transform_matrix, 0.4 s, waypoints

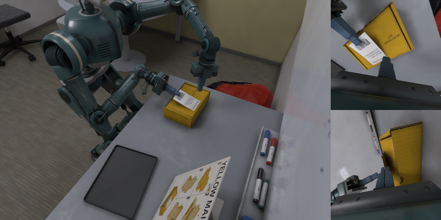R 474 0 839, 97 -3 -26, -26 2 -97, 0. L 563 51 876, -1 -17 -98, 74 66 -13, 0. Base. Camera 773 -711 1531, -31 62 -72, 88 47 3
right matrix: -0.032 -0.258 0.966 0.474 -0.999 0.015 -0.029 0.000 -0.007 -0.966 -0.258 0.839; gripper: 0.000
left matrix: -0.669 0.743 -0.014 0.563 0.734 0.657 -0.173 0.051 -0.119 -0.126 -0.985 0.876; gripper: 0.000
base: 0.000 0.000 0.000

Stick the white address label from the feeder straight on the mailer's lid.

right matrix: -0.030 -0.259 0.966 0.474 -1.000 0.015 -0.027 0.001 -0.007 -0.966 -0.259 0.839
left matrix: -0.675 0.738 -0.010 0.562 0.728 0.664 -0.173 0.005 -0.121 -0.124 -0.985 0.823
base: 0.000 0.000 -0.001
